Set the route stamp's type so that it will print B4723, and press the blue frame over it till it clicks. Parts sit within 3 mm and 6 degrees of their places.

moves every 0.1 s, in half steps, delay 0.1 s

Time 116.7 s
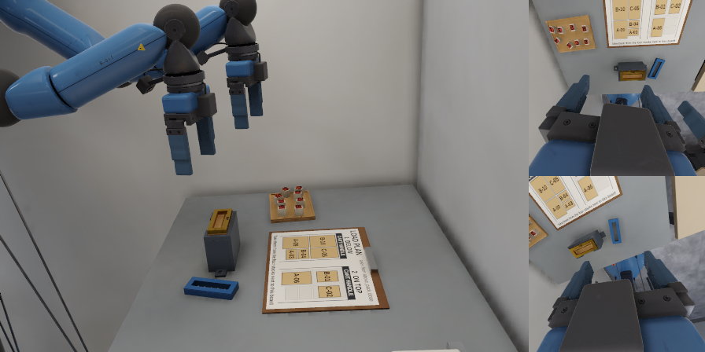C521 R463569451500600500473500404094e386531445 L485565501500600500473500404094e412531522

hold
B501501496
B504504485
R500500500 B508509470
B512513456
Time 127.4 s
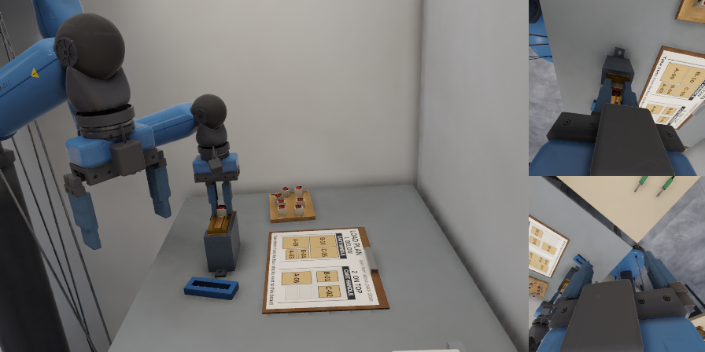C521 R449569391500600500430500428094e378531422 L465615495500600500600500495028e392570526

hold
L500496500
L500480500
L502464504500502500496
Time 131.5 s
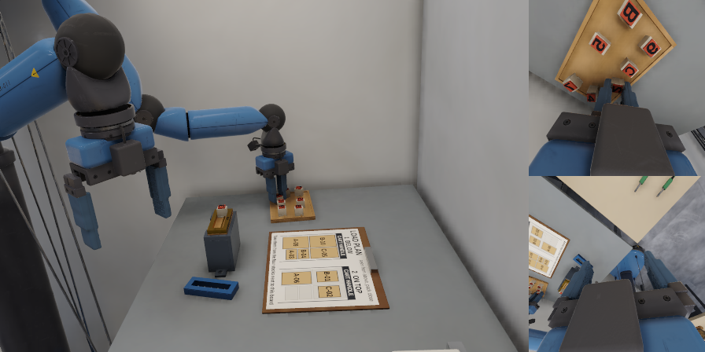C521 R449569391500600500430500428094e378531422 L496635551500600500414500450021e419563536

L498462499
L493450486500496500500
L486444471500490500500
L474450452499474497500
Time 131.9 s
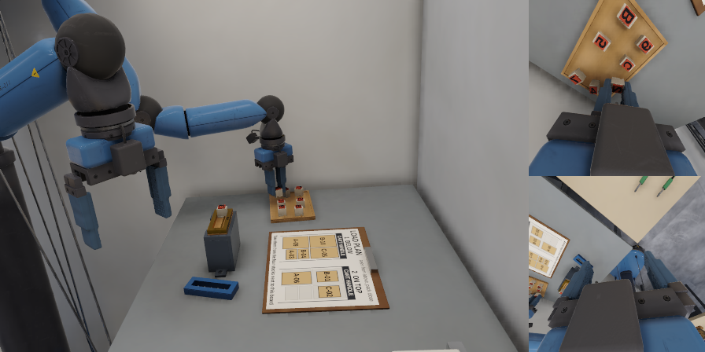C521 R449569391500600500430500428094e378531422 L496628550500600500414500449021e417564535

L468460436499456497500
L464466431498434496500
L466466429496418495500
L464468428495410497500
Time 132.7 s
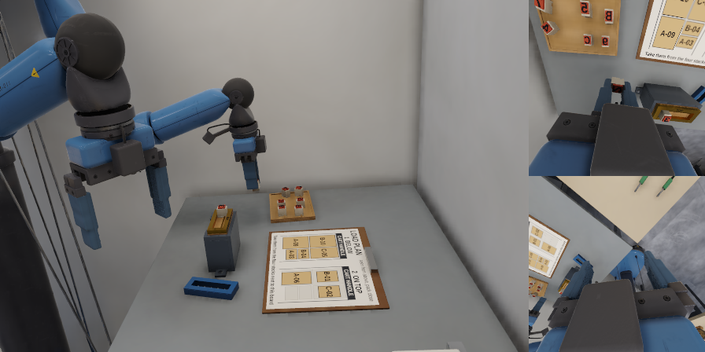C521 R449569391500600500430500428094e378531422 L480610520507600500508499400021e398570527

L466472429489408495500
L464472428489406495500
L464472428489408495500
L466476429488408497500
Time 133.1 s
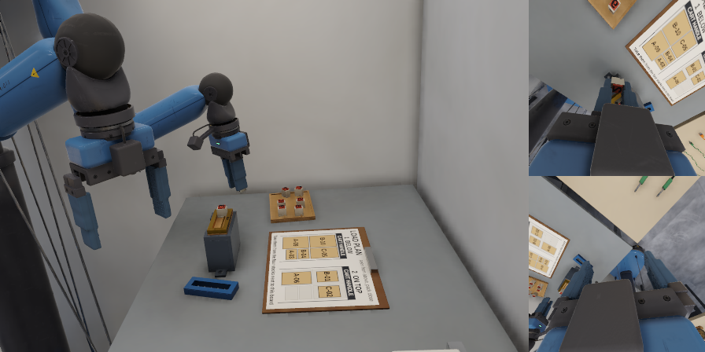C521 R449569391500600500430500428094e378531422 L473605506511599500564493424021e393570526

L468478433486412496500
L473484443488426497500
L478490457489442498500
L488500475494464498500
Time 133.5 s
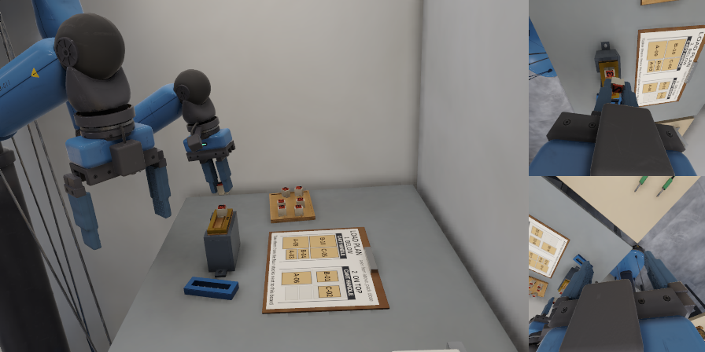C521 R449569391500600500430500428094e378531422 L466600491515599499596485478021e391570526

L495510489498484499500
L499528497
L500542500
L499544502
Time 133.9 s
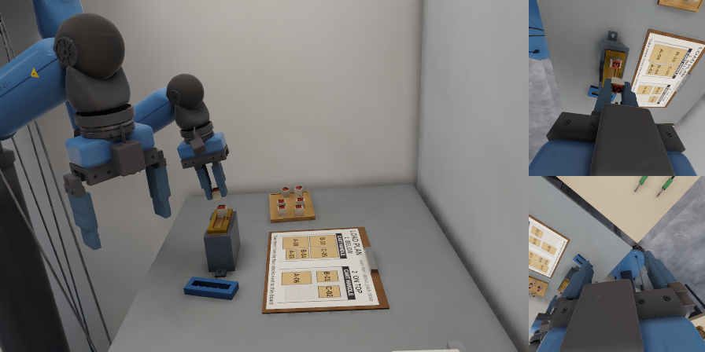C521 R449569391500600500430500428094e378531422 L465604488516599500599484495021e389570526

L499536502
L500520500
L500506500
hold
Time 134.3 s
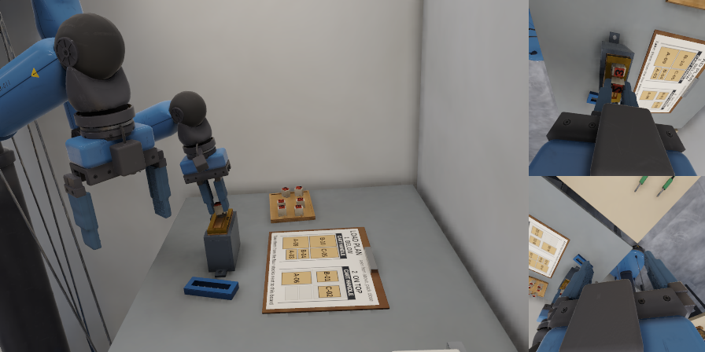C521 R449569391500600500430500428094e378531422 L465611488516599500599484495021e388571527

hold
L499502504
L500506507
L498508506
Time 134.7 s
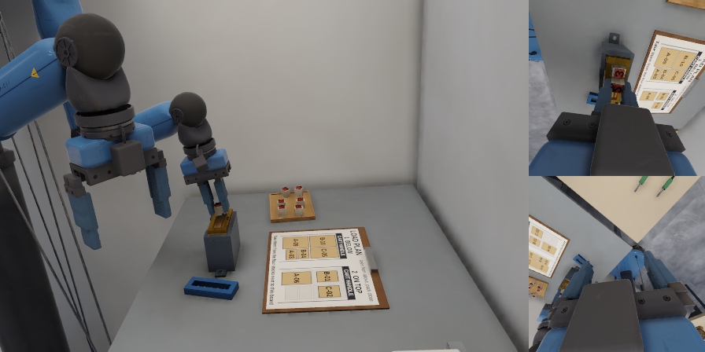C521 R449569391500600500430500428094e378531422 L465611489516599500599484494021e387571527

L499508502
L497506501499500502500
L496504499499500504500
L497504501501500513500
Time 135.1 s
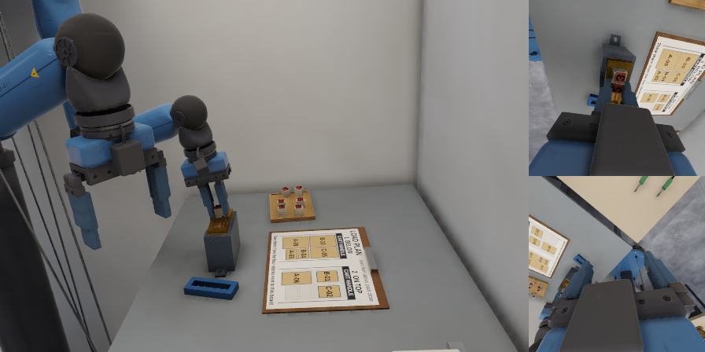C521 R449569391500600500430500428094e378531422 L464613489514599499599486494021e387571527

L502506501501500520500
L503508502501500520500
L503508502500500514500
L503504502
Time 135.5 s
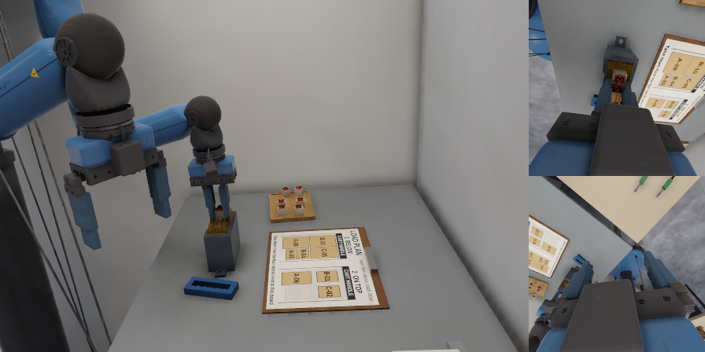C521 R449569391500600500430500428094e378531422 L464614489502600500600498494021e392570525

hold
L500500500500500500500
hold
L500500500500500500513
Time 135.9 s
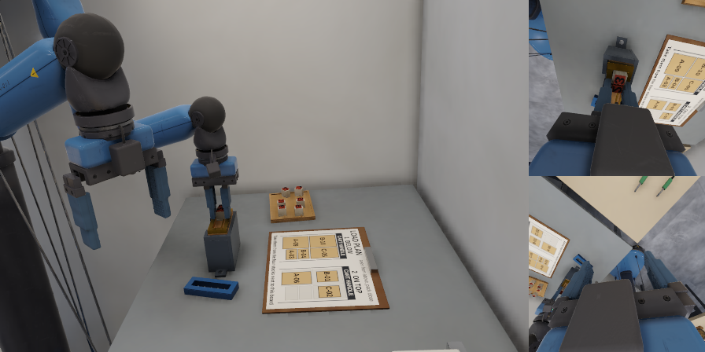C521 R449569391500600500430500428094e378531422 L465615489500600500600500495021e394570524

hold
hold
hold
hold
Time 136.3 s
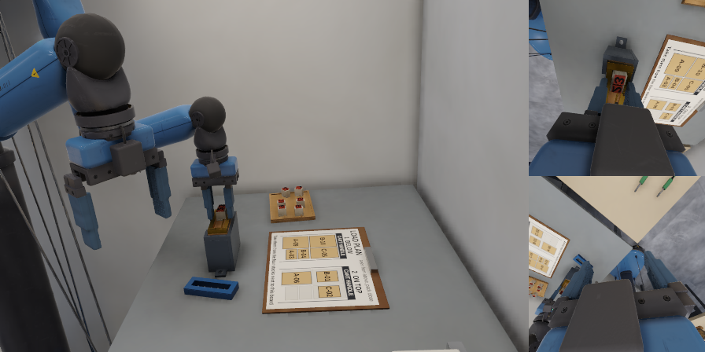C521 R449569391500600500430500428094e378531422 L465615489500600500600500495034e394570524

L500484500
L501466503500500500492
L513466521
L528478545500502500500
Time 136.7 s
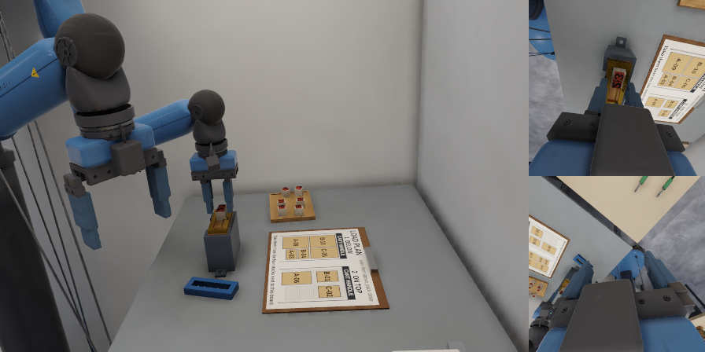C521 R449569391500600500430500428094e378531422 L465610490500600500600500495033e394570524

L544494570503506499500
L558508589503508499500
L563518600503510499500
L565522601503512499500
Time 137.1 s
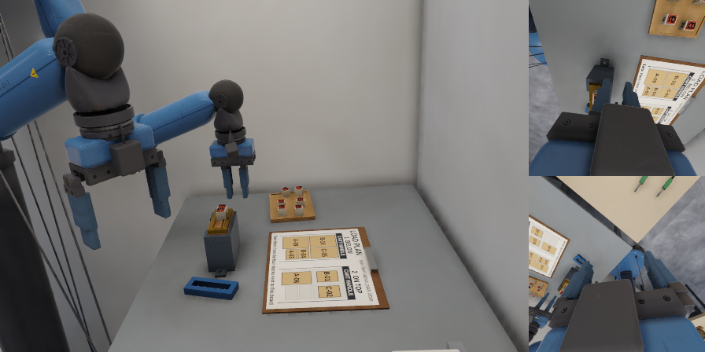C521 R449569391500600500430500428094e378531422 L476610506500600501599500490026e399569525

L565524601504512498500
L565524601504512498500
L563526600506512499500
L563528600506510499500
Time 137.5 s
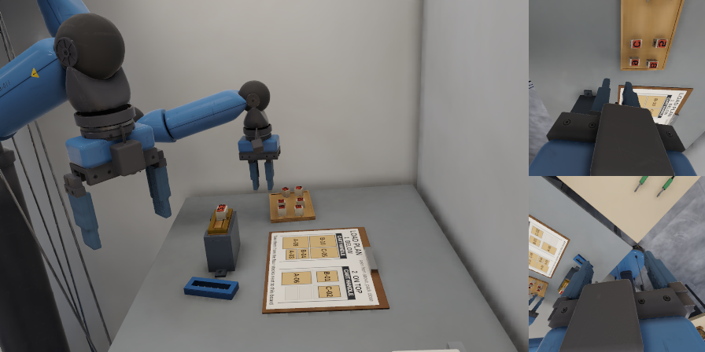C521 R449569391500600500430500428094e378531422 L492616531501600503598500480026e412566529

L563530600504512498500
L563530600504512498500
L558530589504512498500
L552528578504510498500
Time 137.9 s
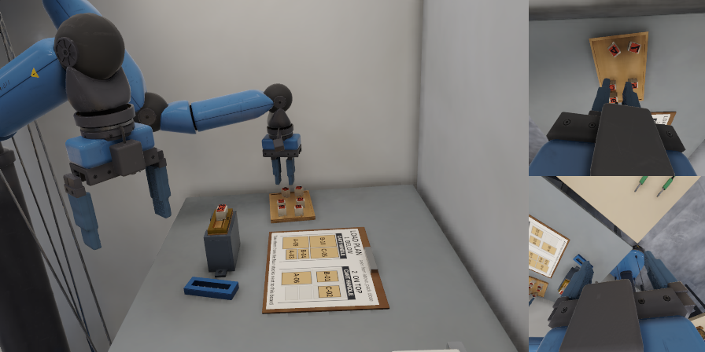C521 R449569391500600500430500428094e378531422 L504622550501600505596500473026e422562534

L538526562503508499500
L528524545503506499500
L516516523
hold
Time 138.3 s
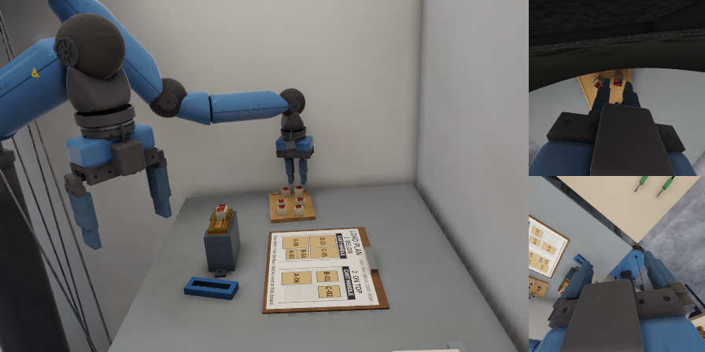C521 R449569391500600500430500428094e378531422 L512628562502600506595501468026e433555540

hold
hold
hold
hold
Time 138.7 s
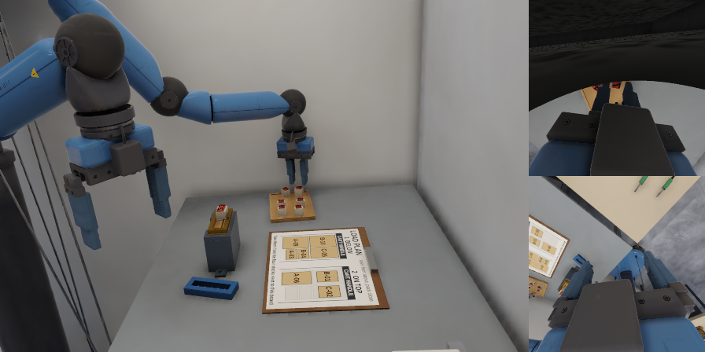C521 R449569391500600500430500428094e378531422 L512628562502600507595500467026e434555541

L502508501500502500500
L502518501500504500500
L500524500500504500500
L498526499
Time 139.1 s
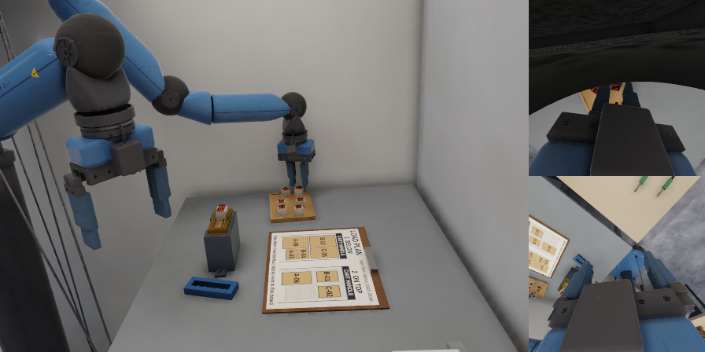C521 R449569391500600500430500428094e378531422 L512632563502600507594500465026e435554541

L500520500
L500512500
L498506496497500501500
L496502492492500502500
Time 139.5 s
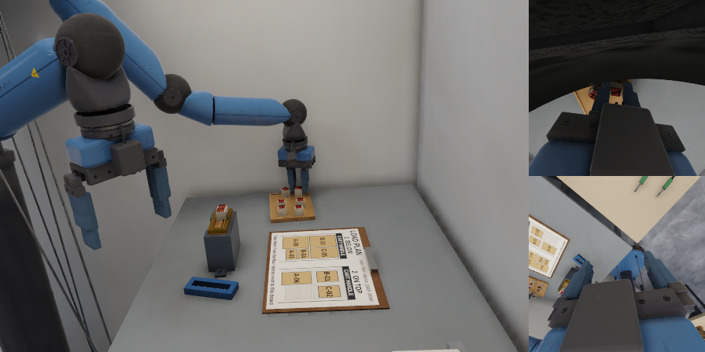C521 R449569391500600500430500428094e378531422 L512635562502600506594500465026e436553541

L497500491491500503500
L497500491493500503489
L497500493494500501500
hold
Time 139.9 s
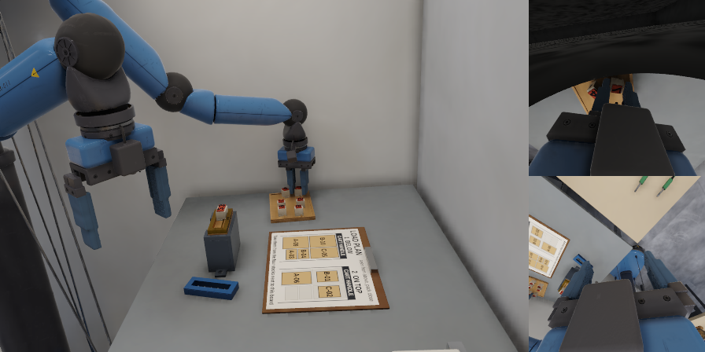C521 R449569391500600500430500428094e378531422 L511635560500600501594500465026e437552542

L499498502500500500500
hold
L500500500
L500496500
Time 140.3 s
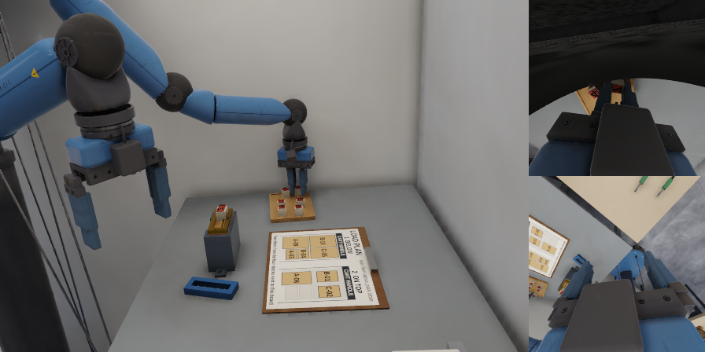C521 R449569391500600500430500428094e378531422 L511635561500600500594500465021e437552542

L500478500500500500490
L498460496
L487448479
L474442459500498500500
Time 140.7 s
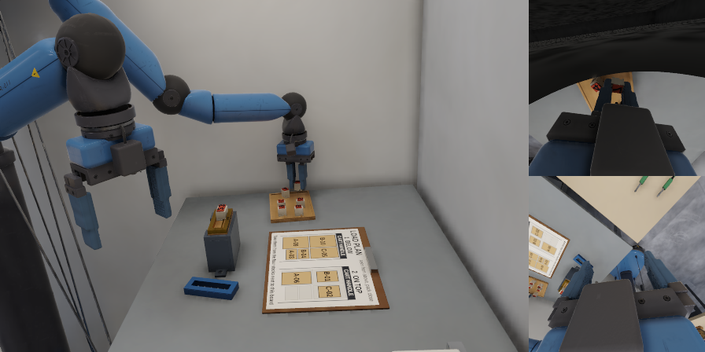C521 R449569391500600500430500428094e378531422 L510628559500600500594500465021e433555541

L456448432499496497500
L443454409499494497500
L435460399499490497500
L436462397498488496500
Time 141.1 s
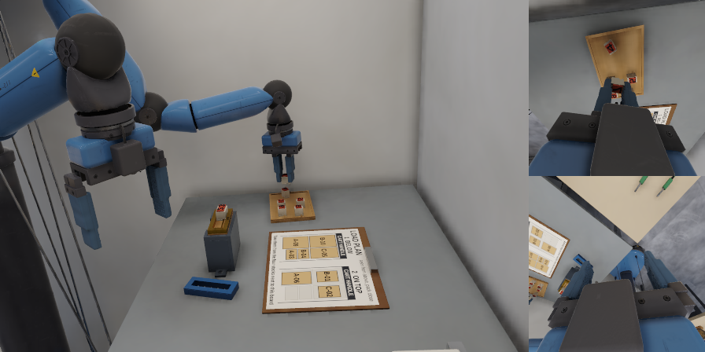C521 R449569391500600500430500428094e378531422 L499617541503600500595497470021e418564532

L436464397499488494500
L438464399499488494500
L438466399496488495500
L436466397496488495500
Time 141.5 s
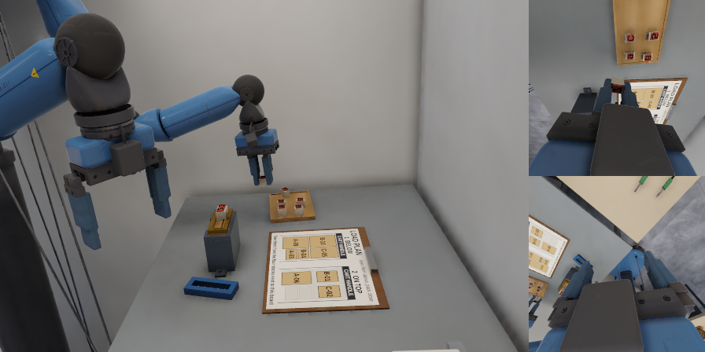C521 R449569391500600500430500428094e378531422 L485609519508600500597492479021e403569527

L437468396499488494500
L437468396499488494500
L440472402496488495500
L448476415496488495500
